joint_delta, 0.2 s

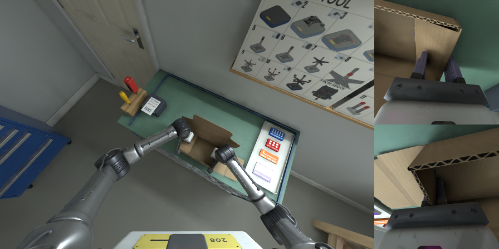R joints -3 21 -31 102 16 -88 62, 322 -184 17, 0 0 -100, 49 87 0, 3. L joints 34 14 -68 82 44 -81 30, 425 6 65, -7 -12 -99, 48 87 -14, 39. Torso joints 529. Base. Head 0 69. Camera 216 0 852, 36 0 -93, 0 -100 0

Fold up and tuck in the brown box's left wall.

R500499500496502502499498 L502474462457431494528497 B500500500
